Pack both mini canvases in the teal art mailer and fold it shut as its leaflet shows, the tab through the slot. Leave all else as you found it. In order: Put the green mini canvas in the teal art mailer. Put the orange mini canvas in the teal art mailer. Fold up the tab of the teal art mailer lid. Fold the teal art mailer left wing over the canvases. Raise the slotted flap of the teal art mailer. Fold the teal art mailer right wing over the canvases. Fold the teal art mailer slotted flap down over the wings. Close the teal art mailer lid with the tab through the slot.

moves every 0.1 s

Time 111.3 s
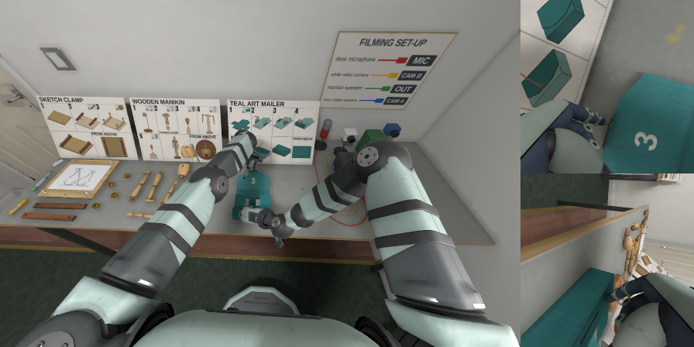C551 R488654330498570571400498499054t512492602i513581606m505536563r492534556e555562306 L484654376481590460462456419060t513510603i512411604m505463562r492466556e467584308

hold
hold
Ri502494501 L499502491e493487504
L498502483e481473508
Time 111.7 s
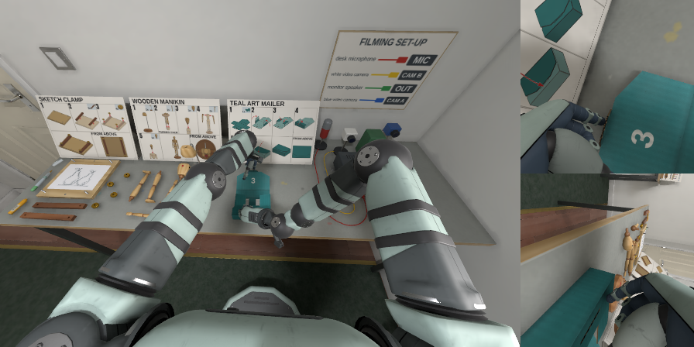C551 R488653330498570571400498499054t512492602i513581606m505536563r492534556e555562305 L484654374481590460462456419060t513510603i512411604m505463562r492466556e466581309

L498495479500502500500
Ri503494501 L498488480500505500500
L498482481500509500500
L497477481499513500500i502502501
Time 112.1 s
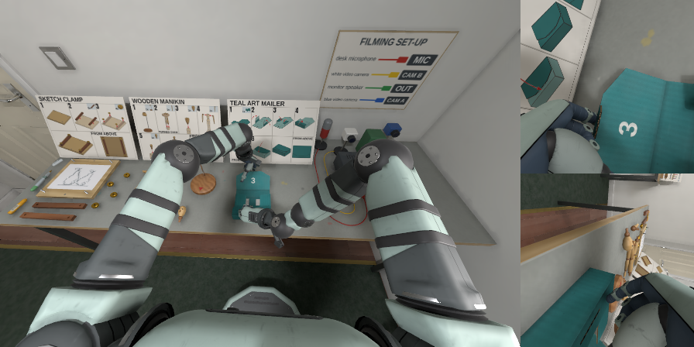C551 R488653329498570571400498499054t512492602i513581605m505536563r492534556e555562305 L484647367477590463455457422061t513510603i512410603m505463562r492466556e454568311

Ri503494502 L496474478499515500500
L496474474499516500500
L496476471499517500500i501502501
Ri503494501 L497481470499516500500
